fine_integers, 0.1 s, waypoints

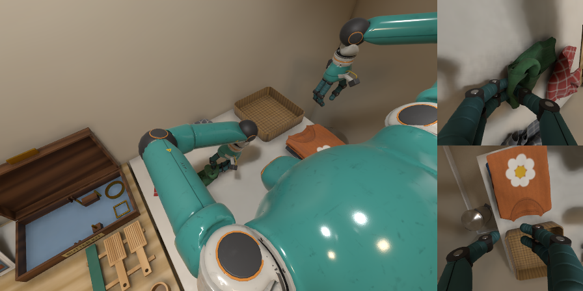R 319 -368 1021, -1 -1 -100, 17 98 -1, 33, tips 0 -26 145, 12 24 147, -12 25 146. L 408 70 827, 22 44 -87, 40 77 49, 1, tips 0 11 147, 12 -7 148, -12 -6 148. Base. Camera 1 254 1545, 55 -27 -79, -53 -85 -8
31858,-36771,102051,-2724,-31241,116,3338,0,-2577,14538,1151,2445,14661,-1152,2497,14639,40767,7024,82689,6971,28504,7472,97,0,1143,14709,1151,-721,14786,-1152,-608,14828,0,0,0

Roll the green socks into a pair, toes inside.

31898,-36763,101991,-2724,-31244,120,3357,0,-2596,14520,1151,2458,14628,-1152,2493,14639,40514,8415,85612,5809,30239,3403,0,0,-435,14043,1152,395,14323,-1152,593,14311,-37,1,2
